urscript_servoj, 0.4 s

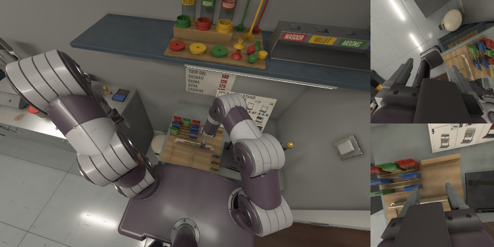R joints -28 49 33 91 36 -22 -8, 470 -20 175, 46 0 -89, 1 -100 0, 67. L joints 50 1 31 113 0 34 -1, 254 423 391, 0 1 -100, 76 -65 0, 94. Torso joints 973. Base. Camera 10 20 984, 52 12 -85, 24 -97 0
servoj([-0.4954, 0.8537, 0.5737, 1.5958, 0.6209, -0.3765, -0.1475]) # right
rq_move(74) # right
servoj([0.8778, 0.0247, 0.5420, 1.9772, -0.0038, 0.5872, -0.0108]) # left
rq_move(0) # left
set_torso([0.973])
set_base([0.000, 0.000, 0.0000])

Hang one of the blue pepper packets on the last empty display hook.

servoj([-0.5135, 0.8848, 0.5644, 1.5680, 0.6455, -0.3819, -0.1488]) # right
servoj([0.8775, 0.0257, 0.5417, 1.9763, -0.0032, 0.5886, -0.0110]) # left
